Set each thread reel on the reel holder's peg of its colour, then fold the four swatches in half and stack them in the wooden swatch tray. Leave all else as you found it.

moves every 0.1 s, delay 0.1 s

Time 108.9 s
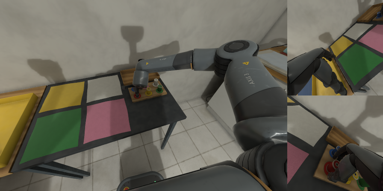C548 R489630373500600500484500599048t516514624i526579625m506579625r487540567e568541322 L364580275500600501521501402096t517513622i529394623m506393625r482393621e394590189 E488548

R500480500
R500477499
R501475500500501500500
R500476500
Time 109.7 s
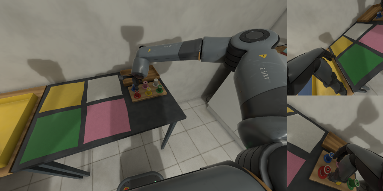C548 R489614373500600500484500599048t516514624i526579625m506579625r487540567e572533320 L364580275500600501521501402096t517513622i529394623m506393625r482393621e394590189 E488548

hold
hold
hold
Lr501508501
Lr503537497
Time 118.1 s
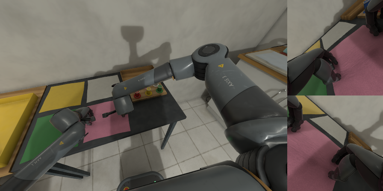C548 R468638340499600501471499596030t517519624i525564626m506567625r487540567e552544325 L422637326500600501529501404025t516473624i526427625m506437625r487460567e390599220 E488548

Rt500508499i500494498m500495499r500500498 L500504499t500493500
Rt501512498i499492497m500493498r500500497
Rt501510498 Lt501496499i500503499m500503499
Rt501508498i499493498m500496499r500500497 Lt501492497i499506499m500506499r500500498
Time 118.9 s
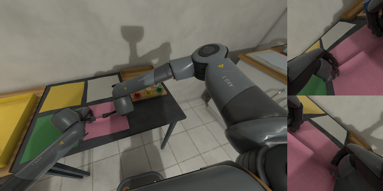C548 R468639339499600500471500596011t517530622i524555623m506559623r487541562e552544325 L423637326500600501529501404004t518460621i525433624m506446623r487460564e390599220 E488548

R501504501t500505499m500498500 Lr500500497
Rt500504499i500496499m500497500r500501498 L499504499499500500500i500503500r500500497
Rr500501498 Lt500498500r500500497
Rt500503500m500498500 Lm500502500
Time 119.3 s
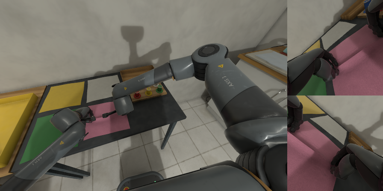C548 R468639340499600500471499596004t517534622i524553623m506556623r487541558e552544325 L423637326500600501529501404003t518459621i525433624m506446623r487460560e390599220 E488548

Rt500503500i500496500r500501499 Lt500498499i500504499r500499498
R501504499m500499500 Lt500497499m500503499
Rt500504499i500495499m500498500r500501499 Lr500499499
Rm500497500 Lr500499499
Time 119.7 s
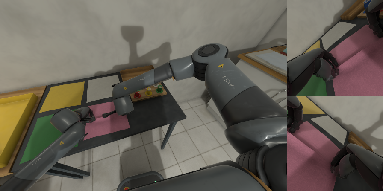C548 R468638340499600501471499596001t517536622i524552624m506555623r487542557e552544325 L422637326500600501529501404002t518459621i525433624m506446623r487459558e390599220 E488548

Rt500504500i500495499 Lr500499499
Rt500503500 Lr500499499
Rt500503500i500495499m500498500 L499505499
R501504499t500504499i499494498m500498500
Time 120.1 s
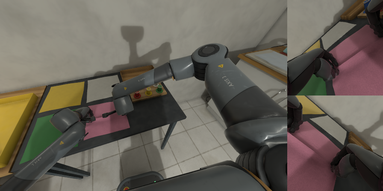C548 R468638340499600501471499596000t517538622i524550625m506552623r486543556e552544325 L422637326500600501529501404002t518459622i525433624m506446623r486458557e390599220 E488548

Rm500498500
R501504499t500504499i499494498m500498500 L499504498
Rm500498499
Ri500494498
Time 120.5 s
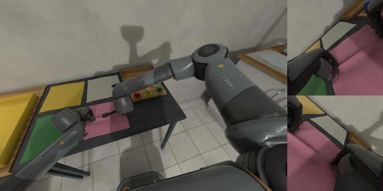C548 R468639340499600500471499596000t517539622i524549624m506550623r486543556e552544325 L422637326500600501529501404002t518459622i525433624m506446623r486457556e390599220 E488548

Rt501505499m500498499
hold
L499505499
Ri499493497m500497499
R501504500
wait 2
Rt502512496i499490496m500494497r500500501 Lt501490496i499508498m500506497r500500501
Rt503522490i499485493m500490494 L499504498t502480491i499513497m500511495
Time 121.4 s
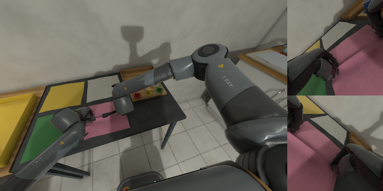C548 R468639340499600500471500596000t517540622i524549624m506549623r486543556e552544325 L422638326500600501529501404002t518459622i525434624m506446623r486457556e390599220 E488548

Rt504525488i499482492m500488493 Lt503477489i499515496m500513494
R501503500t504526488 Lt502478489m500513493
Rm500488493 Lt502479489i499511496m500513493r500500499
Rm500488493 Lt502479489i499512496
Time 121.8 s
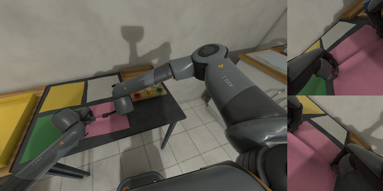C548 R468639339499600500471500596000t516540622i524548624m506548623r486543557e552544325 L422638326500600501529501404000t519454620i525438623m506448623r486457557e390599220 E488548

Rt504526487m500487493r500500499
Lm500512493
R501504501 Lt502479489
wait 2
R502501501t505527487 L499501500i499513496
R502498501 L499498500
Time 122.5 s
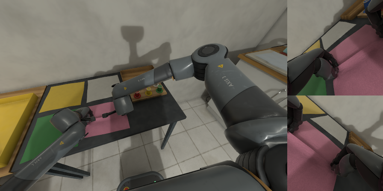C548 R468639339499600500471500596000t516540622i524547624m506548623r486543556e552544325 L422638326500600501529500404000t519454620i525438623m506449623r486457556e390599220 E488548

R501494501 L499494500
R500490500 L500490500t502478489
R500487499 L501487500m500512494
R499486499 L500486500
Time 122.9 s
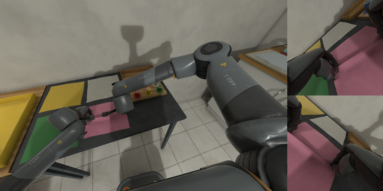C548 R468636339500600500471500596000t516540622i524547624m506547623r486543556e553543324 L422635325500600500529500404000t519454621i525438624m506449623r486457556e390599221 E488548

R500486500 L500486500i499514495m500513493
R500486500 L500486500t502478488
R500491500 L500491500
hold
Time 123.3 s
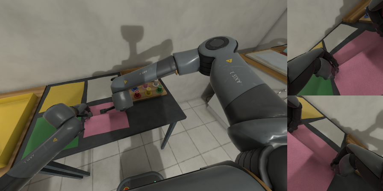C548 R468630339500600500471500596000t516540622i524547624m506547623r486543556e554539324 L422629325500600500529500404000t519454621i525438624m506451623r486457556e388597222 E488548

hold
hold
L500500500
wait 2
R500495500 L500495501
R500489501 L500489501
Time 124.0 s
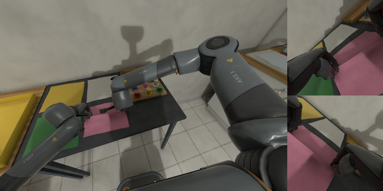C548 R468629339500600500471500596000t516540622i524547624m506547623r486543556e554539324 L422628325500600500529500404000t519454621i525438624m506451623r486457556e388597222 E488548

R500484502 L500484502
R499481502 L500481502
R499479503 L499479503
R499480504 L498480504
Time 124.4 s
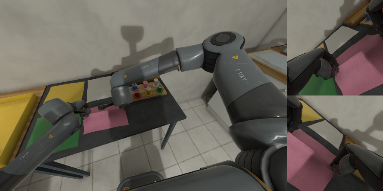C548 R468623340499600500471500596000t516540622i524547624m506547623r486543556e556535323 L422622326500600500529500404000t519454621i525438624m506451623r486457556e387596224 E488548

R498481506 L498481506
R497481508 L498481507
R497482509 L497482509
R497483510 L496483511
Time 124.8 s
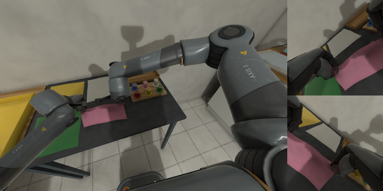C548 R467615342500600500471500596000t516540622i524547624m506547623r486543556e557531323 L421614328500600500529500404000t519454621i525438624m506451623r486457556e386594229 E488548

R497483511 L496483512
R497484512 L497484512
R497485513 L497484513
R497486514 L497485514
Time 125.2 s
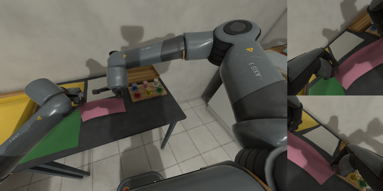C548 R466608347500600500471500596000t516540622i524547624m506547623r486543556e558529322 L420607333500600500529500404000t519454621i525438624m506451623r486457556e386593235 E488548

R497487515 L497487515
R497488516 L497489517
R497489517 L497490517
R497489518 L497490517e501492517
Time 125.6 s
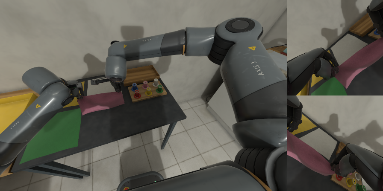C548 R464602354500600500471500596000t516540622i524547624m506547623r486543556e558528322 L419601340500600500529499404000t519454621i525438624m506451623r486457556e386590243 E488548

R498490518 L497489518e501491517
R498490517 L497489517
R498492514 L498492514
R498494509 L499495510
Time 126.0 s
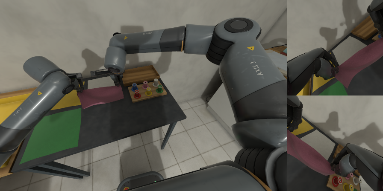C548 R463598361500600500471500596000t516540622i524547624m506547623r486543556e557528322 L417596347500600499529499404000t519454621i525438624m506451623r486457556e387587250 E488548

R499497505 L500497505
hold
hold
hold
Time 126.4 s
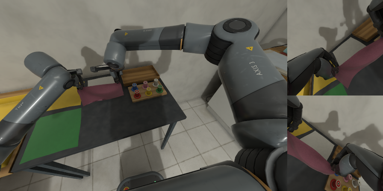C548 R463596364500600500471500596000t516540622i524547624m506547623r486543556e556528322 L417595350500600499529499404000t519454621i525438624m506451623r486457556e388587253 E488548

hold
hold
hold
hold
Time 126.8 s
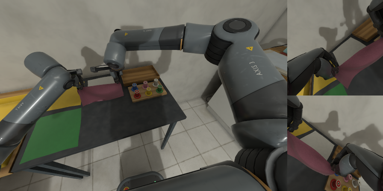C548 R463596364500600500471500596000t516540622i524547624m506547623r486543556e556528322 L417595350500600500529500404000t519454621i525438624m506451623r486457556e388587253 E488548

hold
hold
hold
hold
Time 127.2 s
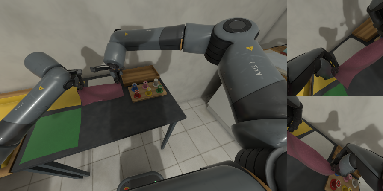C548 R463596364500600500471500596000t516540622i524547624m506547623r486543556e556528322 L417595350500600500529500404000t519454621i525438624m506451623r486457556e387587253 E488548

B504500500
B514500500
R500500501 B528500500
B541500500
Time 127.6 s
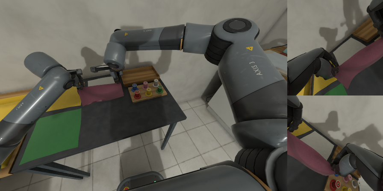C548 R463595364500600501471499596000t516540622i524547624m506547623r486543556e556528323 L417594350500600500529500404000t519454621i525438624m506451623r486457556e387587254 E488548

B550500500
B555500499
B555500499
B549500499
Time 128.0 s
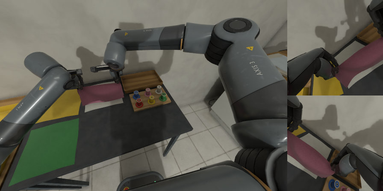C548 R463596364500600500471500596000t516540622i524547624m506547623r486543556e556528321 L417595350500600500529500404000t519454621i525438624m506451623r486457556e388587252 E488548

B540500500
B526500500
B512500500
hold
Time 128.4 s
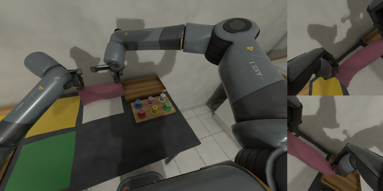C548 R463596364500600500471500596000t516540622i524547624m506547623r486543556e556528320 L417596350500600499529499404000t519454621i525438624m506451623r486457556e388586251 E488548

hold
hold
hold
hold
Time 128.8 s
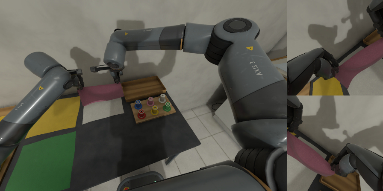C548 R463596364500600500471499596000t516540622i524547624m506547623r486543556e556528323 L417595350500600500529500404000t519454621i525438624m506451623r486457556e387587254 E488548

hold
hold
R508499501 L508499501
R516500505 L516499504
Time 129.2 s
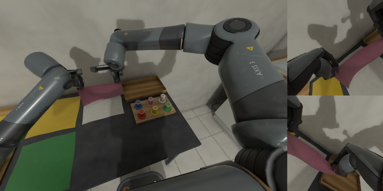C548 R463596364500600500471500596000t516540622i524547624m506547623r486543556e556528322 L417595350500600500529500404000t519454621i525438624m506451623r486457556e387587253 E488548

R524501508 L524500507500499500500
R529501509500499500500 L529499508
R531500509 L531499507
R530500508 L531498507
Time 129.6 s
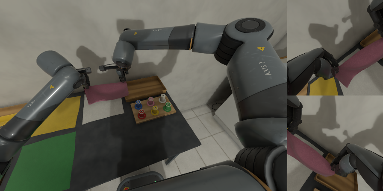C548 R472596367500600500470499595000t516540622i524547624m506547623r486543556e564528321 L426595353500600500530499404000t519454621i525438624m506451623r486457556e391587259 E488548

R529500508 L531499507500499500500
R529500509499499500500 L530499508
R530501509 L530500508501499500500
R530500509 L530499508
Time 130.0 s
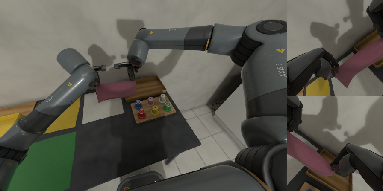C548 R485596371500600500469500595000t516540622i524547624m506547623r486543556e575528318 L440594356500600500531499405000t519454621i525438624m506451623r486457556e398588268 E488548

R530500508500499499500 L530499507
R530501508 L530500507
R530502509 L530502508e517496517
R530502509 L530502509e517495517
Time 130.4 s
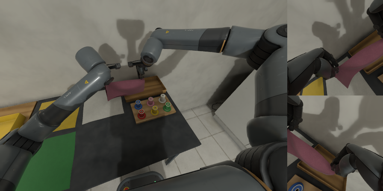C548 R498596375500600500468500595000t516540622i524547624m506547623r486543556e585529314 L452594359500600500531500405000t519454621i525438624m506452623r486457556e405587275 E488548

R530502508 L530502508e519496516
R530502508 L530502508e520497515
R530502508 L530502508e520496514
R530503508 L530502508
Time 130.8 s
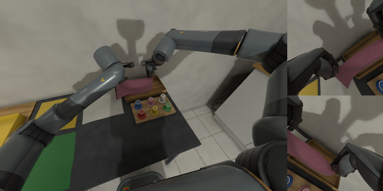C548 R511597379500600500468500595000t516540622i524547624m506547623r486543556e593530309 L465595363500600500531500405000t519454621i525438624m506452623r486457556e413586282 E488548

R530502508 L529502508
R529502508 L528502508
R524501507 L524502507
R517501505 L517500505
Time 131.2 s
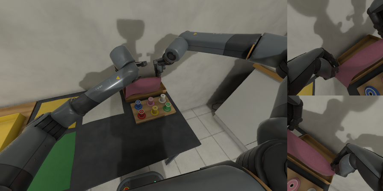C548 R523599382500600500468500595000t516540622i524547624m506547623r486543556e599531305 L478597367500600500531500405000t519454621i525438624m506452623r486457556e422584288 E488548

R508500502 L508500502
L502500500
R499499500
R500500500
